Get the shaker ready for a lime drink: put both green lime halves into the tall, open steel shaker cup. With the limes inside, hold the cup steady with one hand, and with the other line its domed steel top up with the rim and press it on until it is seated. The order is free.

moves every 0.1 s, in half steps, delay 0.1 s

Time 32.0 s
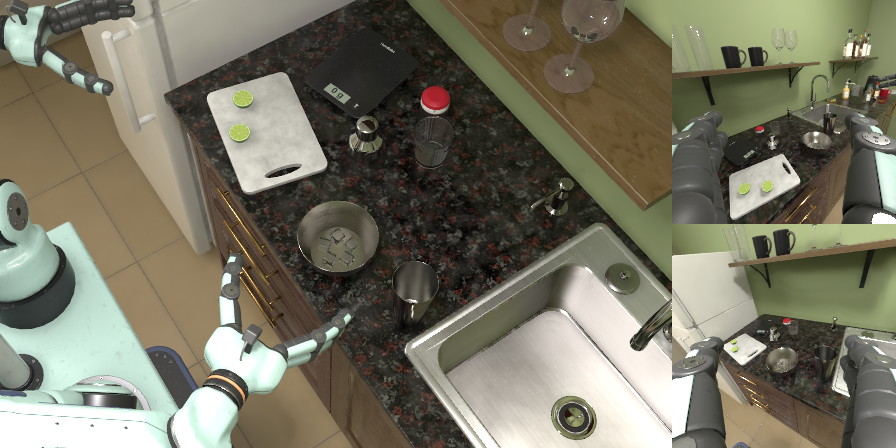C559 R489790391539529587587519455152t500408677i515590678m485590678e378738326 L411784506600507493493500400152t500592677i515409678m485409678e333730438

hold
R510510502t500504500i500497500m500497500 L505510506500498503500t500496500i500504500m500504500
R525526502500500497500t500507500i500493500m500493500 L516526515499494508500t500493500i500508500m500508500
R545548503498500494500t500510500i500490500m500490500 L531548526499490517500t500490500i500510500m500510500
R562566505496502493500t500510500i500489500m500489500 L544566536498486525500t500489500i500510500m500510500
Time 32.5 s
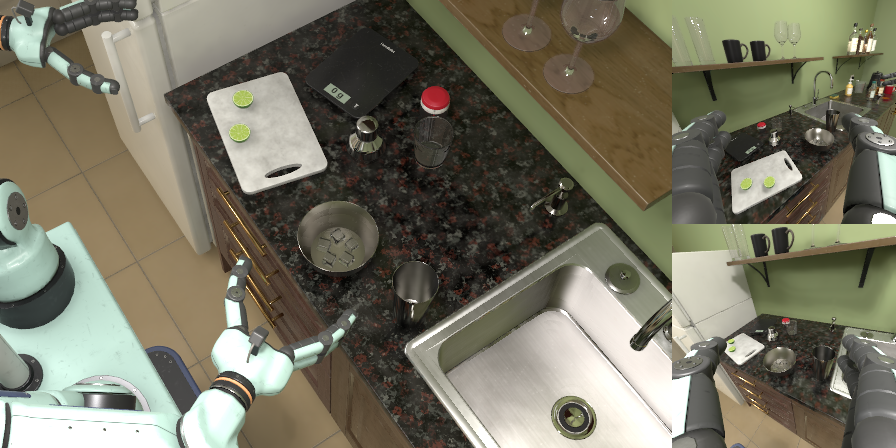C559 R492793391540528587587517455149t500414677i515585679m485585679e383737325 L413788508599511496496500400149t500587677i515416678m485416678e334730439

R570576508498502491500t500509500i500490500m500490500 L549576542496482530500t500491500i500510500m500510500
R572578510498502491500t500507500i500490500m500490500 L549580545496482530500t500493500i500511500m500511500
R567580508498502491500t500506499i500490499m500490499 L548578543496482530500t500494500i500511500m500511500e531496526
R563580509498502491500t500506499i500490499m500490499 L546576542498482528500t500494500i500511500m500511500e529496528
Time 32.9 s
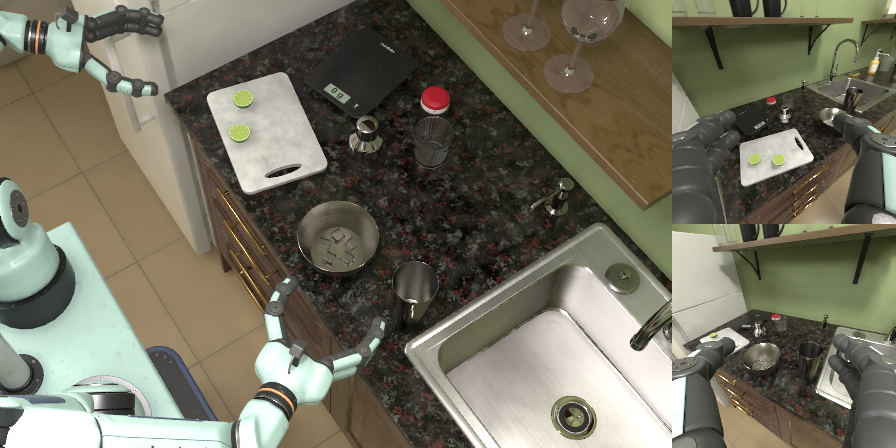C559 R507809393542528587588511454125t500425677i515572679m485572679e408733321 L423805517595531506507498400125t500575677i515428678m485428678e339729445

R557584509496502493500t500507500i500490500m500490500 L546576542498480528500t500493500i500511500m500511500
R552586511496502493500t500508500i500496500m500496500 L546576542498480528500t500493500i500511500m500511500
R544586515498502491500t500508500i500496500m500496500 L546574542498482528500t500492500i500511500m500511500
R534582515499502493500t500499500i500497500m500497500 L544568539499484527500t500492500i500511500m500511500
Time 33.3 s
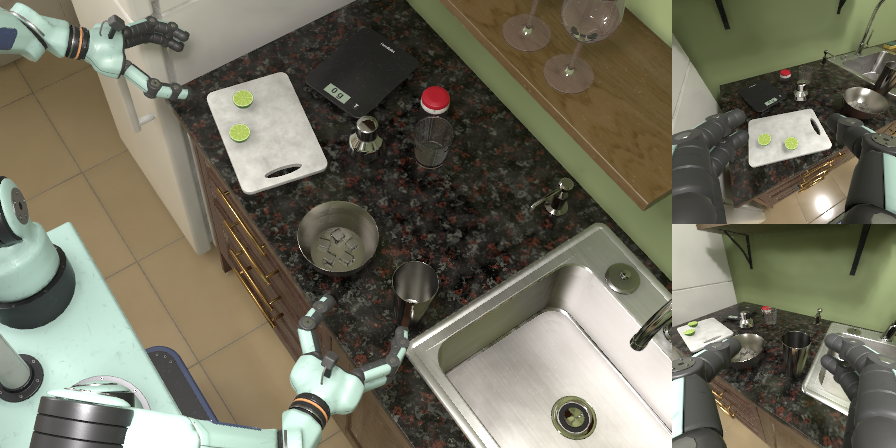C559 R519828395544527586588505454107t500433677i515562678m485562678e437735322 L433822527586549516520498402104t500567677i515442678m485442678e343728454

R529580515498504494500t500507501i500489500m500489500 L541564536498484525500t500491500i500512500m500512500
R525574513498502494500t500499500i500499500m500499500 L537560534498486523500t500491500i500505500m500505500
R520566511t500504500 L535556531500488521500t500491500i500505500m500505500
R518560511 L532552528498488520500t500491500i500503500m500503500
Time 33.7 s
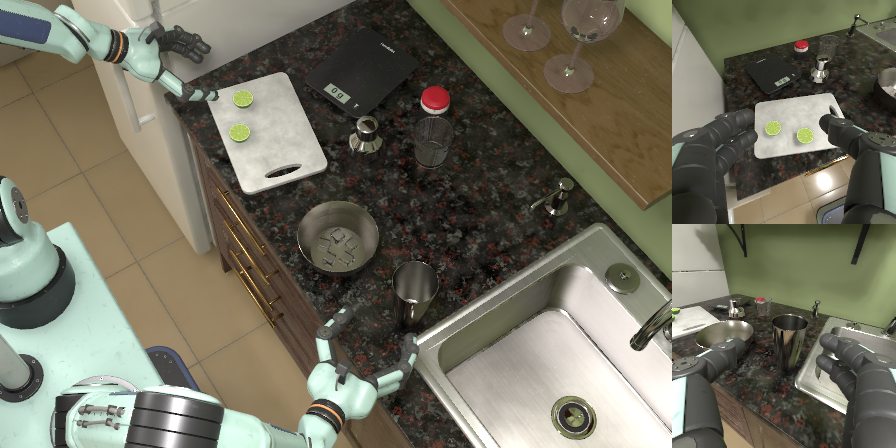C559 R525844398546526585588500453098t500437677i515557678m485557678e461743326 L442836534574563523529501404082t500557677i515452678m485452678e342731471

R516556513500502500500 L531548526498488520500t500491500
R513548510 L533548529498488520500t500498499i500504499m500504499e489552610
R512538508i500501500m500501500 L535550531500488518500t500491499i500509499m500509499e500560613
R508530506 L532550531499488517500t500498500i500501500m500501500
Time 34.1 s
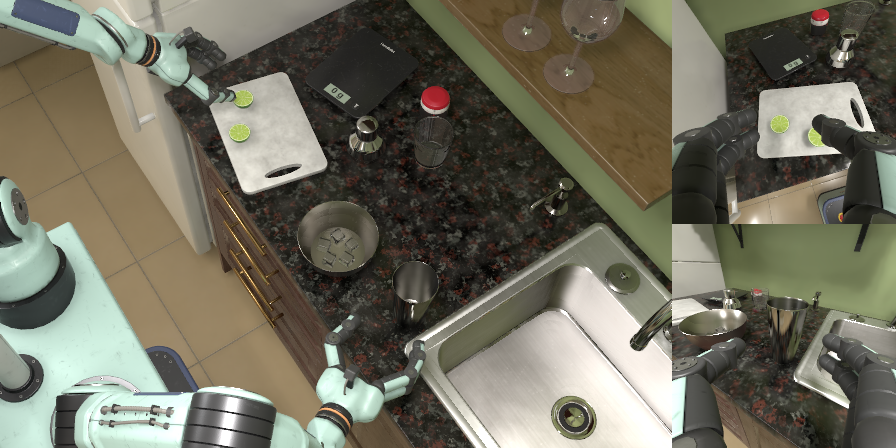C559 R529856400546526585588500452099t500438677i515560678m485560678e475752328 L448847541562574528537504407071t500549677i515456678m485456678e340740493

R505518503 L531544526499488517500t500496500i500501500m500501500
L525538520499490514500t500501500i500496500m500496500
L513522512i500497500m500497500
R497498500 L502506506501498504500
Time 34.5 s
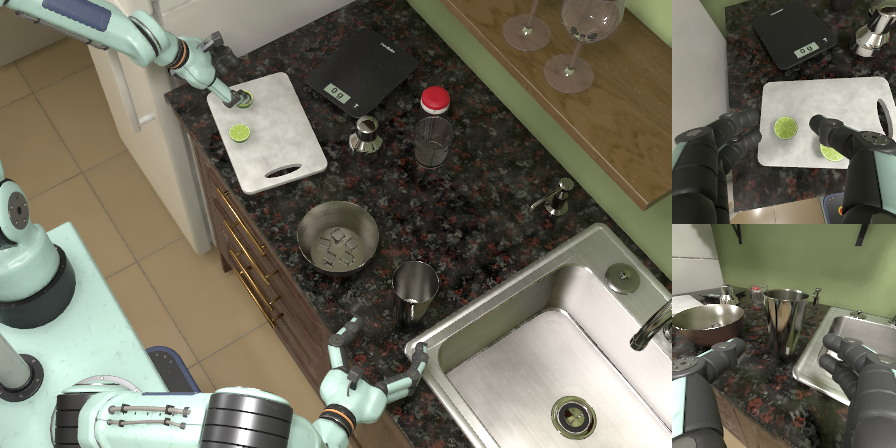C559 R530859401546526585588500452100t500438677i515560678m485560678e480755329 L454857546551580531543508410066t500545677i515457678m485457678e345751511

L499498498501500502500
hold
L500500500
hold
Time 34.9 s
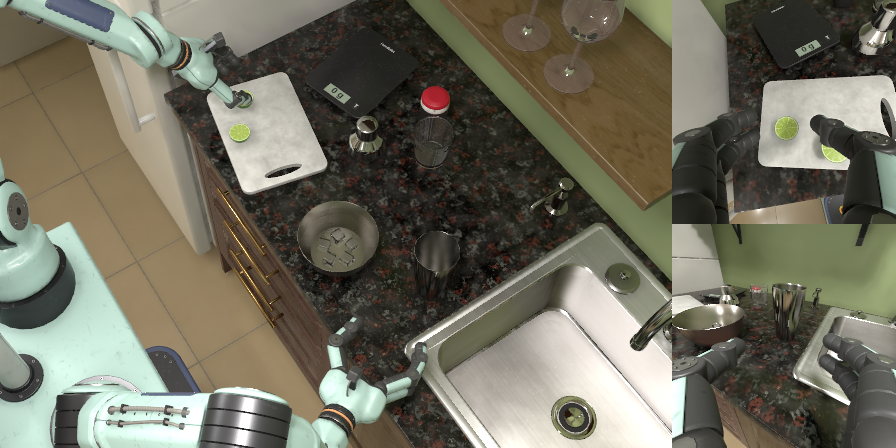C559 R530859401546526585588500452100t500438677i515560678m485560678e479755329 L454857546550580532543509410068t500546677i515456678m485456678e346752513

hold
R512502516 L508520506
R523504536 L515542511
R537506558 L515558511e515548551
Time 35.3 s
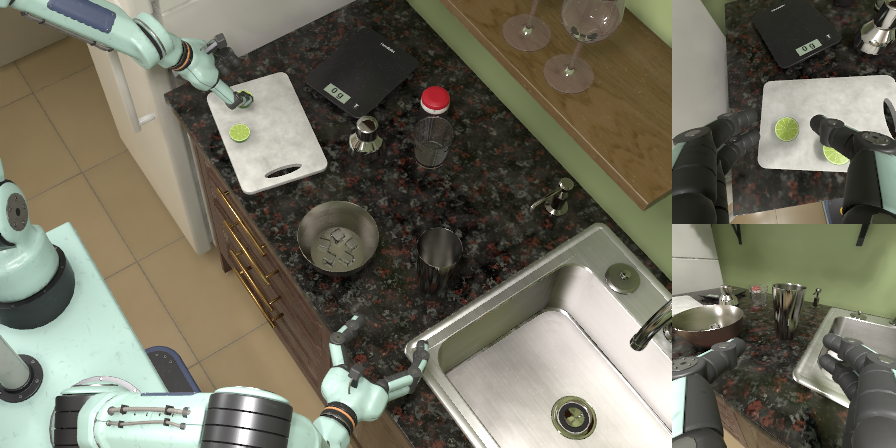C559 R531859403546526585588500452100t500438677i515560678m485560678e480755330 L455860547550580532543509410068t500546677i515456678m485456678e346753514

R546506572 L509560508t500498500i500502500m500502500
R548508577 L503550503t500495500i500505500m500505500
R550510583 L501536502t500491500i500508500m500508500
R552514585 L500518500t500489500i500511500m500511500
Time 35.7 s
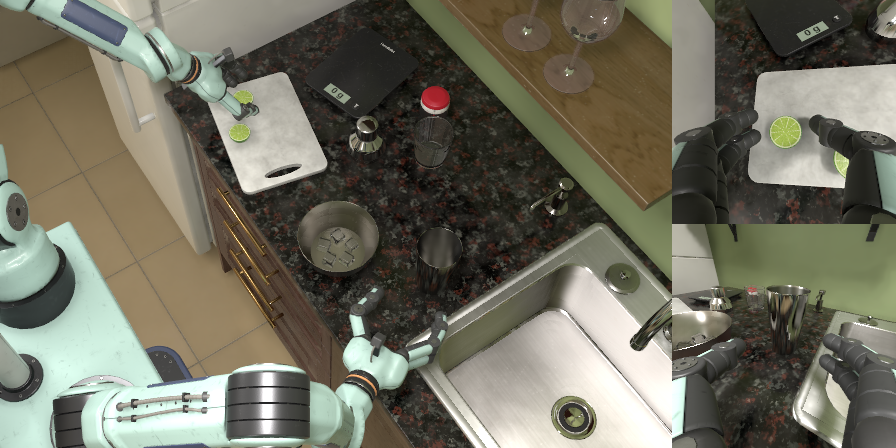C559 R541861418546526585588500452100t500438677i515560678m485560678e486759338 L457871548550580532543509410063t500543677i515458678m485458678e349763524

R548518583 Lt500489500i500512500m500512500
R540518571 Lt500489500i500512500m500512500
R531516558t500502500i500498500m500498500 L500500500t500488500i500511500m500511500
R522512541t500505500i500494500m500494500 Lt500499500i500499500m500501500
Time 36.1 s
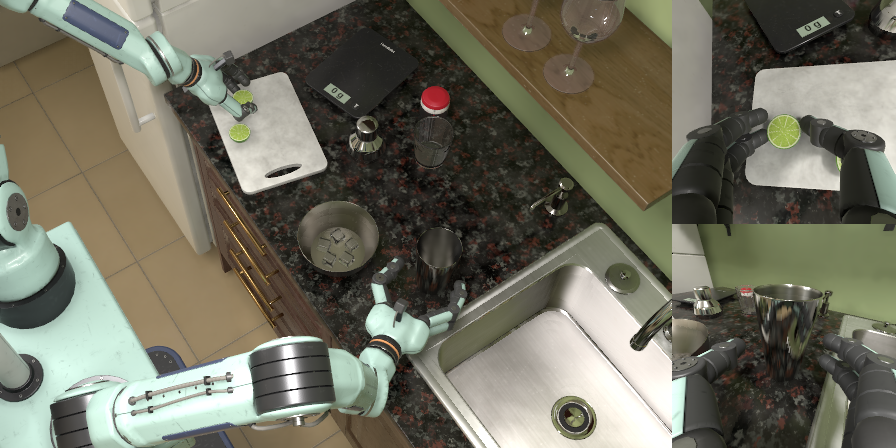C559 R551864435546526585588500452100t500438677i515560678m485560678e493765350 L457873548550580532543509410039t500531677i515472678m485469678e350765525

R515508527t500509500i500491500m500491500 Lt500497498i500499499m500504498
R509504513t500511500i500489500m500489500 Lt500494497i500501499m500507497
Ri500489500m500489500 Lt500491497m500508498
Rt500506500i500488500m500488500 Lt500491498i500506499m500509498
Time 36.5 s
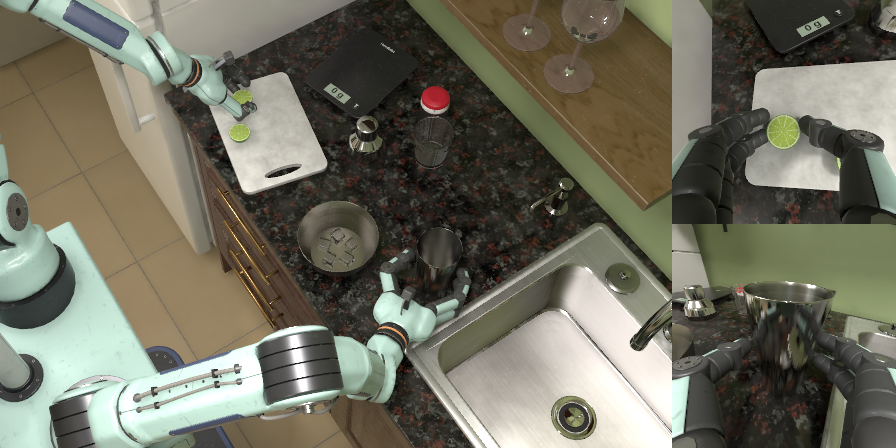C559 R554866440546526585588500452081t500448677i515551678m485551678e495768355 L457873548550580532543509410036t500530676i515473677m485469678e350765525

R499500498t500506500i500488500m500488500 Lm500510498
Rt500508500i500501500m500488500 Lt500492498m500511497
Rt500500499i500503500m500488500 Lt500492498i500502499m500512497
Rt500502500i500497500m500499500
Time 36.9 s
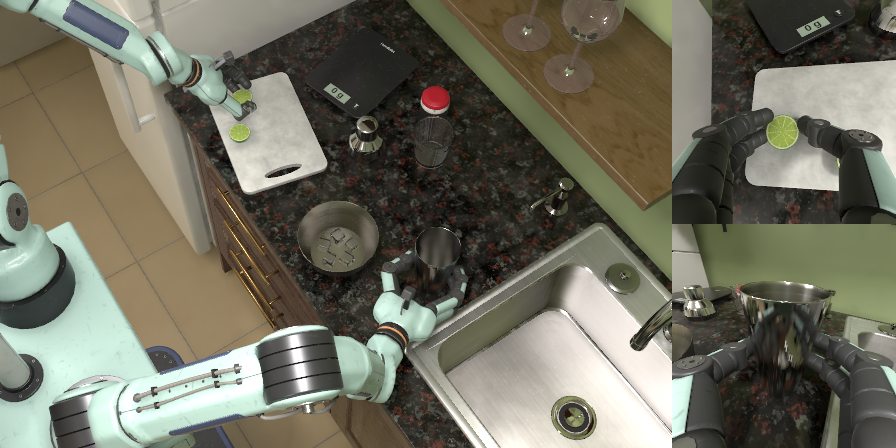C559 R554866440546526585588500452068t500452677i515544678m485540678e495768355 L457873548550580532543509410032t500528676i515478676m485469678e350765525

Rt500506499i500493499m500497499
Rt500512499i500490499m500496499
Rt500512498m500493498
Ri500491499m500492498
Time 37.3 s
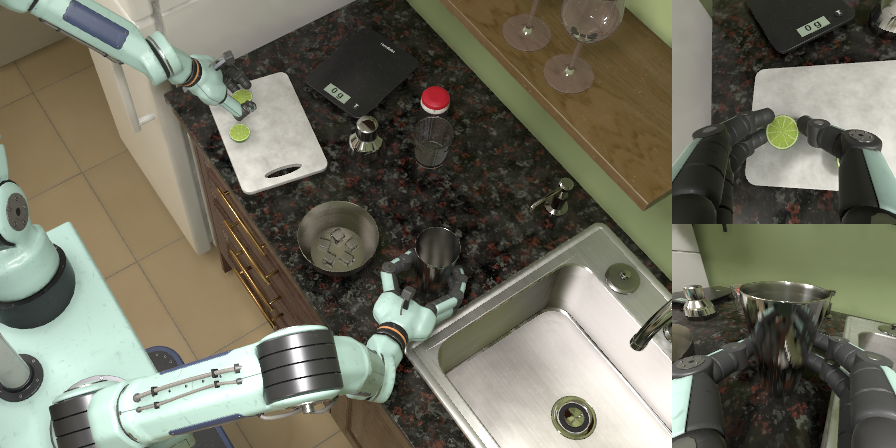C559 R554866440546526585588500452066t500452677i515542678m485540678e495768355 L457873548550580532543509410032t500528676i515479676m485469678e350765525

hold
hold
L506486492499502498500
L515468484499506498500
L525448474500510500500e502468472
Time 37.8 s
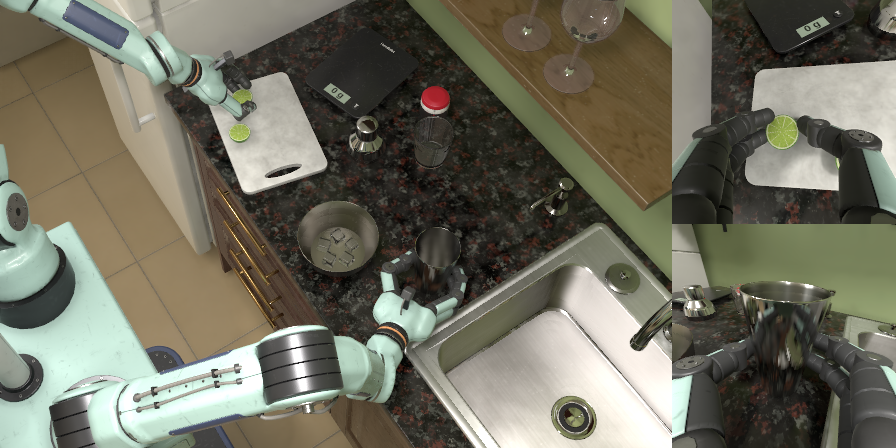C559 R554866440546526585588500452066t500453676i515542678m485540678e495768355 L458872547551580531542508410032t500528676i515479676m485469678e350764525

L531432465500512500500e503464466
L539420459502514499500e503462463
L543416455500514497500e503466466
L548420448499514498500e505476475
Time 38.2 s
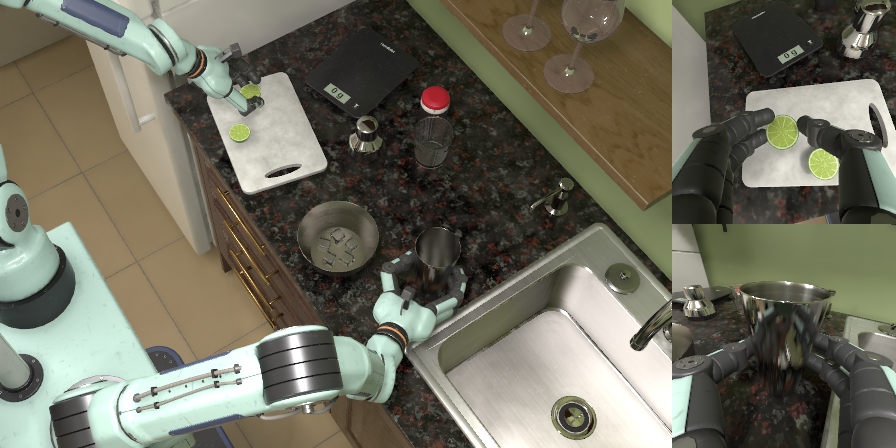C559 R554866440546526585588500452066t500453676i515542678m485540678e495768355 L464858541554580527535508407032t500528676i515479676m485469678e350757518

L551424446499516498500e510486484
L554432440502516499500e516492491
L559440436500516497500
L563452432500514497500
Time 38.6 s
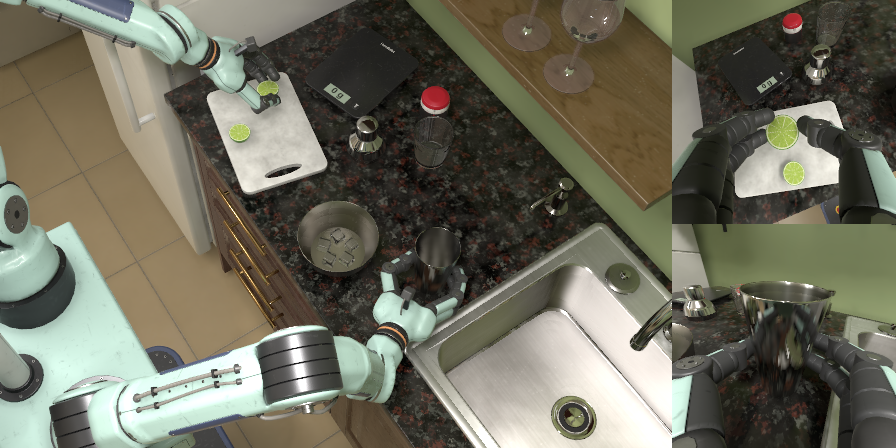C559 R554866440546526585588500452066t500453676i515542678m485540678e495768355 L475842528558579521524508403032t500528676i515479676m485469678e353753513

L566460430500514497500
L571470426500516497500
L572480425499516498500
L571490423499514498500
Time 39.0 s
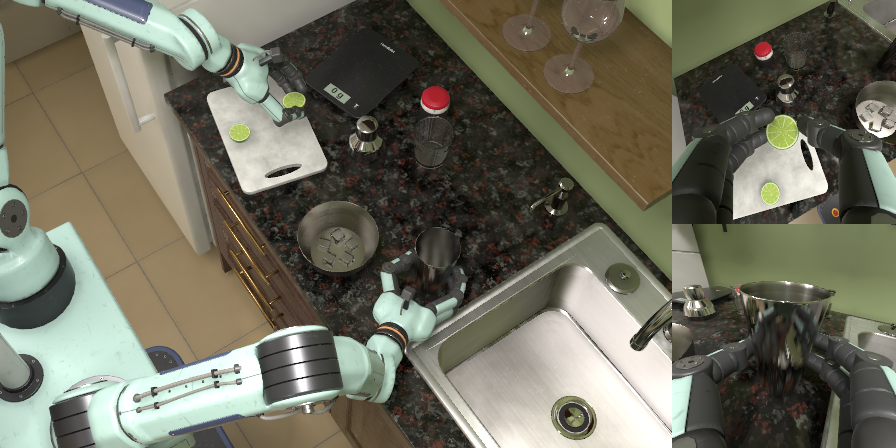C559 R554866440546526585588500452066t500453676i515542678m485540678e495768355 L489833513561578515513508401032t500528676i515479676m485469678e362754514

L571494423500514497500e572526510
L573496422502516496500
L571500423500516497500
L571500423500516497500
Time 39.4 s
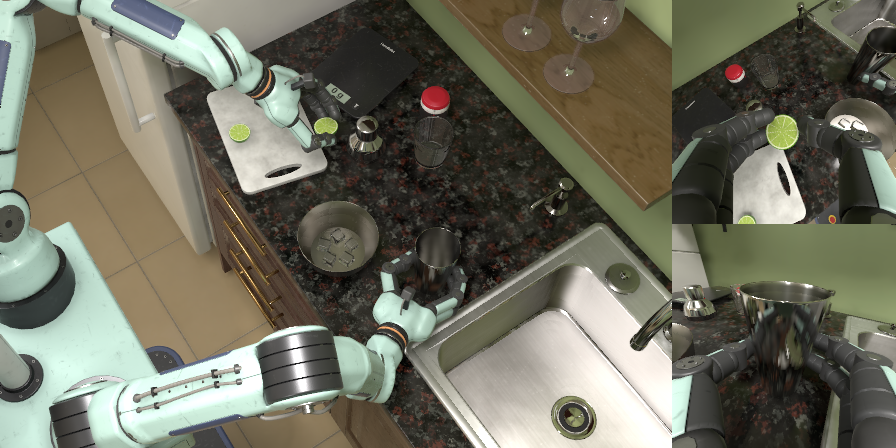C559 R554866440546526585588500452066t500453676i515542678m485540678e495768355 L505831496563577508502508400032t500528676i515479676m485469678e378759516

L573500422500514497500
L573500422500514497500
L571500423500516497500e578534483
L571498423500516497500e577536479
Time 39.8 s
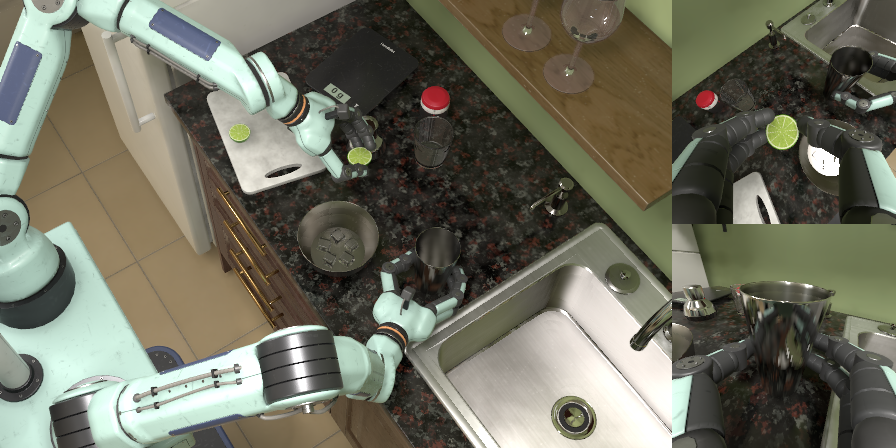C559 R554866440546526585588500452066t500453676i515542678m485540678e495768355 L520831479564577501491508401032t500528676i515479676m485469678e395765513

L571498423500514497500e577536470
L573500422500512497500e577534463
L573502422500510497500e576532456
L571506423500506497500e573530447
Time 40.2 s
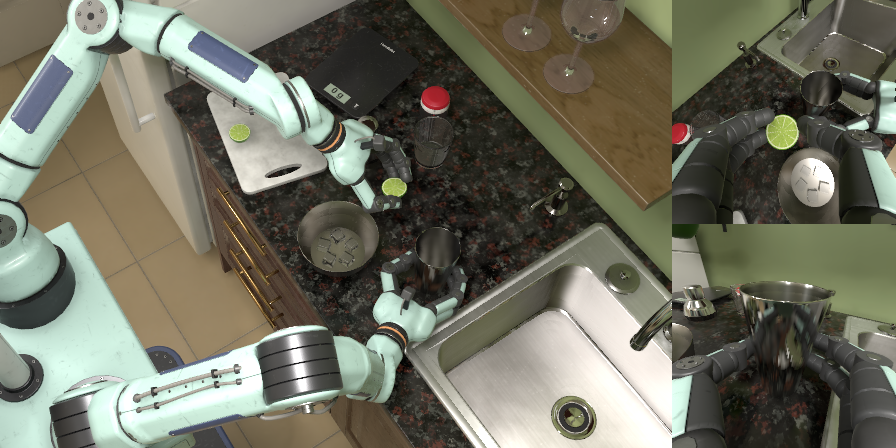C559 R554866440546526585588500452066t500453676i515542678m485540678e495768355 L536831462564576494481508402032t500528676i515479676m485469678e412773507

L570512424500504497500
L559522436
L545530451
L528530471
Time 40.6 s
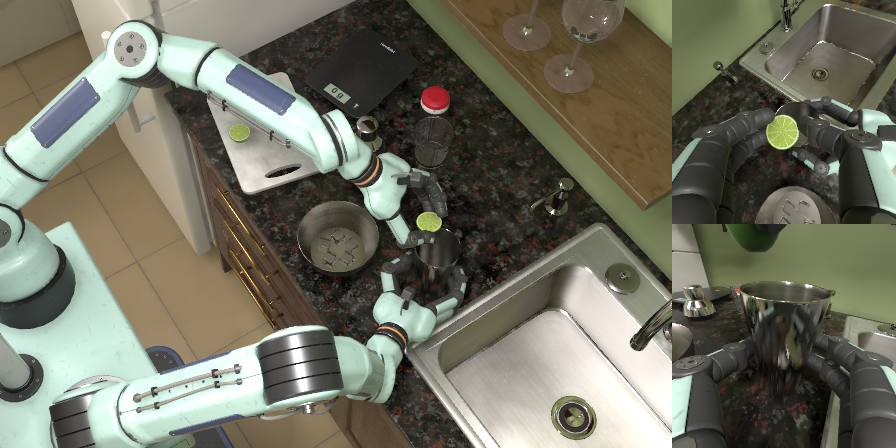C559 R554866440546526585588500452066t500453676i515542678m485540678e495768355 L550834446564576491477509403032t500528676i515479676m485469678e428780495

L514528485t500495499m500510498
L505516496t500498499m500503499
Lt500501500m500499500
Li500499500
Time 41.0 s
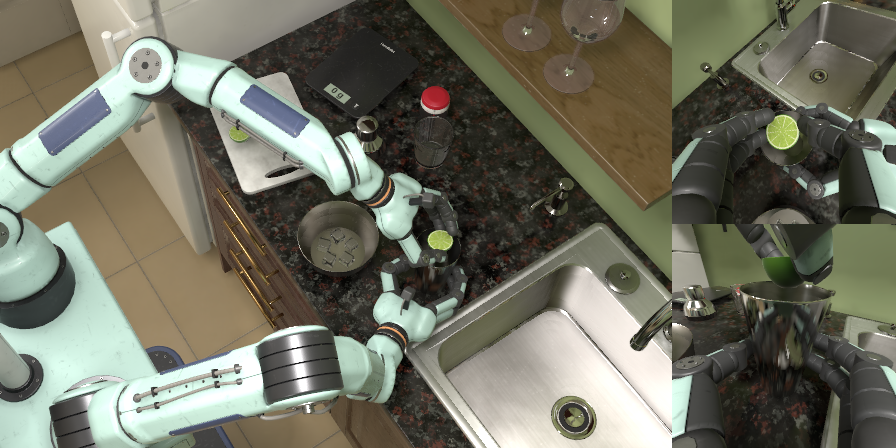C559 R554866440546526585588500452066t500453676i515542678m485540678e495768355 L554840441565576492477509403032t500528676i515479676m485469678e432783491

Lt500501500i500498500m500499500
hold
Lt500503500i500496500m500497500
Lt500507500i500490501m500493500
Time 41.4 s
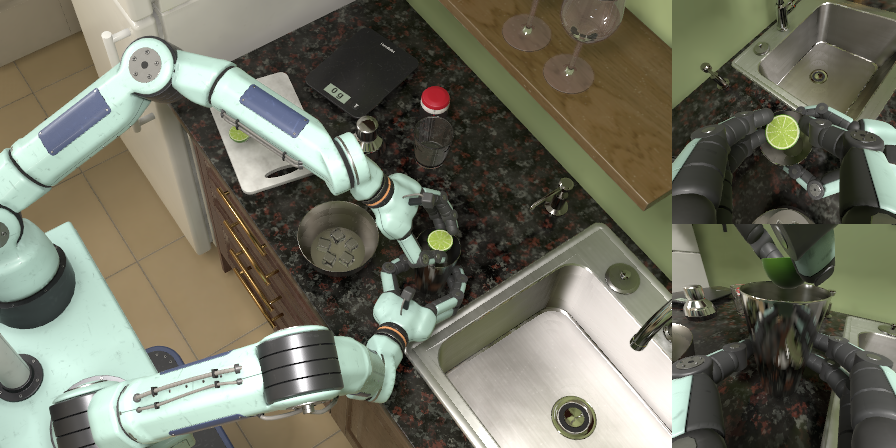C559 R554866440546526585588500452066t500453676i515542678m485540678e495768355 L554840442565575492477509403036t500530676i515477676m485467678e432783491

Lt500509500i500488502m500492500
Lt500506500i500489502m500496500
Li500493501m500500499
Lm500502500
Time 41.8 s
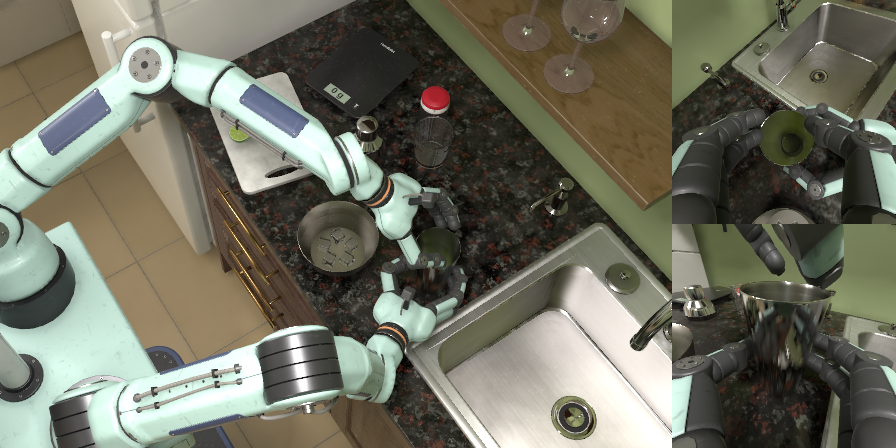C559 R554866440546526585588500452066t500453676i515542678m485540678e495768355 L554840442565575492477509403053t500538676i515465678m485460678e432783491

Lm500502500
Li500499500
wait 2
L489484509500496500500t500504500i500496500m500497500
L474468522500494500500t500507500i500492500m500493500
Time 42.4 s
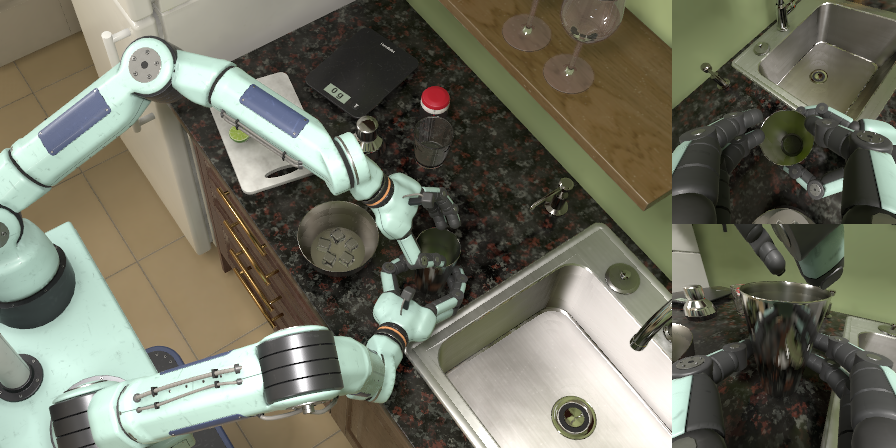C559 R554866440546526585588500452066t500453676i515542678m485540678e495768355 L554840442565576492478509403054t500539676i515463678m485462678e432783491

L452460539501492502500t500507500
L435464553500490503500
L424478562500488503500e431456546
L418492568500486503500
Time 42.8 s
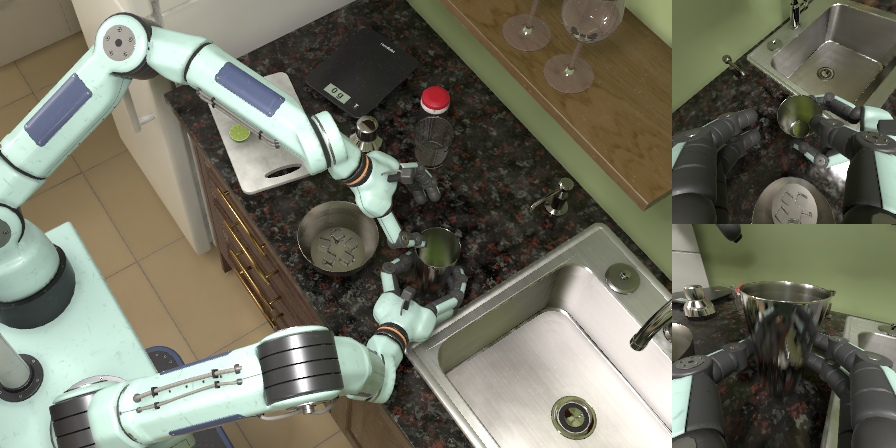C559 R554866440546526585588500452066t500453676i515542678m485540678e495768355 L543832451565576496484509402067t500546676i515456678m485456678e423774496

L417504569498486504500
L417508569498488504500
L417510569498488504500
L415510570500488503500e420468529
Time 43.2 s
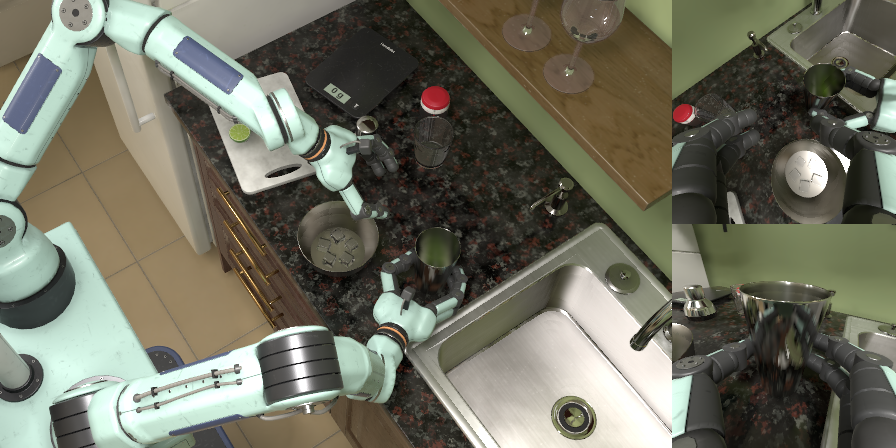C559 R554866440546526585588500452066t500453676i515542678m485540678e495768355 L526833466564577502494508401068t500546676i515455678m485456678e406765505

L415510570501486504500e420470524
L417512569500486506500
L418512568498488504500
L417510569500488503500
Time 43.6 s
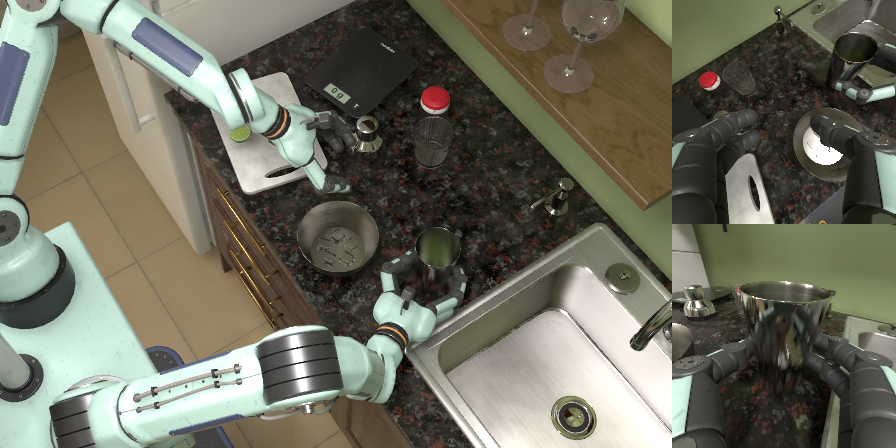C559 R554866440546526585588500452066t500453676i515542678m485540678e495768355 L508835481562578508504508400068t500546676i515455678m485455678e388758510

L417510569500486503500
L418510568500486503500e421474494
L418512568500488503500
L417514569500488506500
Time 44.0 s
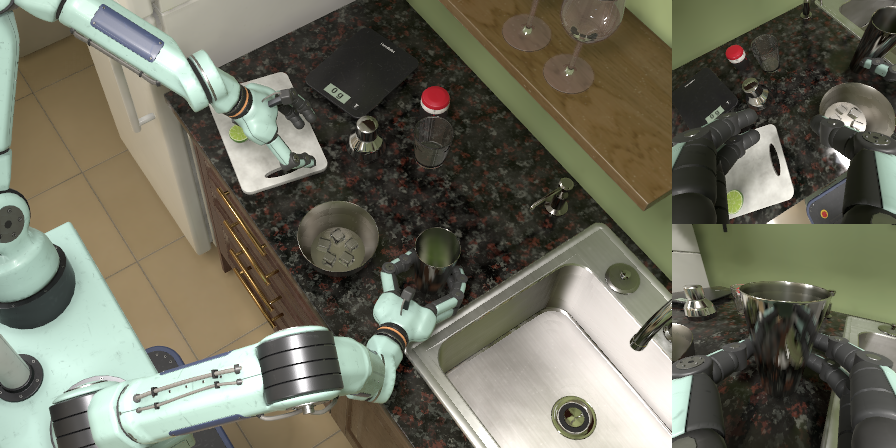C559 R554866440546526585588500452066t500453676i515542678m485540678e495768355 L490837496561578514513508401068t500546676i515455678m485455678e370751510

L417518566500488506500
L420526563500488503500
L422538562500486503500
L423546558500486503500
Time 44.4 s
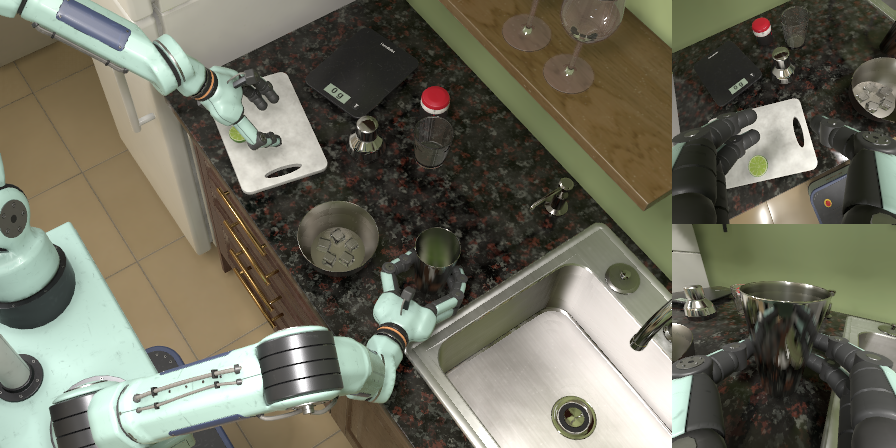C559 R554866440546526585588500452066t500453676i515542678m485540678e495768355 L472842510557580519522508403068t500546676i515455678m485455678e355746505

L428554551500488503500e474496494
L434558546500488503500e481504506
L448552537500490503500
L466540524501492502500
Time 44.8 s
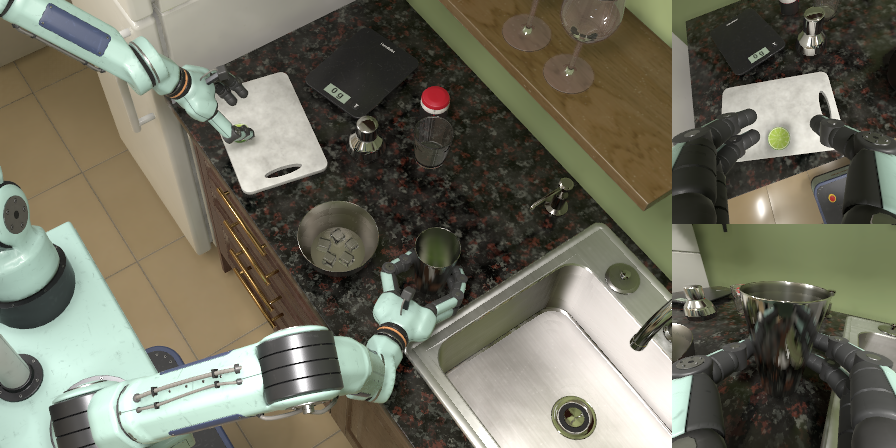C559 R554866440546526585588500452066t500453676i515542678m485540678e495768355 L457854522554581524531508405068t500546676i515455678m485455678e349744503

L481520511
L494506502
L500500500
hold
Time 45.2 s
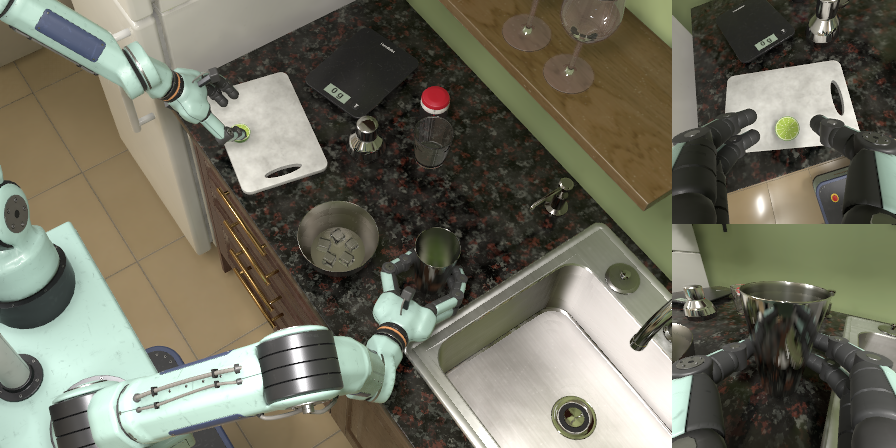C559 R554866440546526585588500452066t500453676i515542678m485540678e495768355 L454857524553581526533508406068t500546676i515455678m485455678e348745504

L501502502
L508520503
L516540507
L515554508498500501500
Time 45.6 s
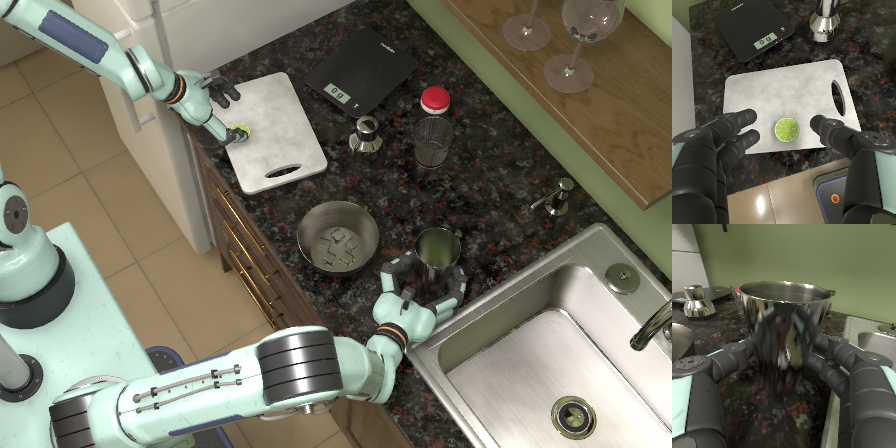C559 R554866440546526585588500452066t500453676i515542678m485540678e495768355 L455860524553581526533508406068t500546676i515455678m485455678e349747506

L510558505t500498500i500502500m500502500e518554561
L503550500t500495500i500505500m500505500
L500536500t500492500i500508500m500509500
L500518500t500489500i500511500m500511500
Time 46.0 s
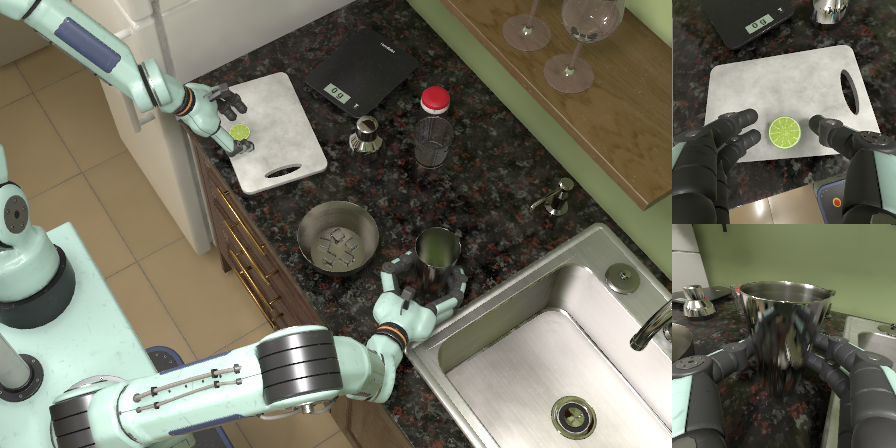C559 R554866440546526585588500452066t500453676i515542678m485540678e495768355 L457872525552581525533508406063t500543676i515458678m485458678e353757518

Lt500488500i500512500m500512500
Lt500488500i500512500m500512500
Lt500489500i500511500m500512500
Lt500500501i500511500m500501500
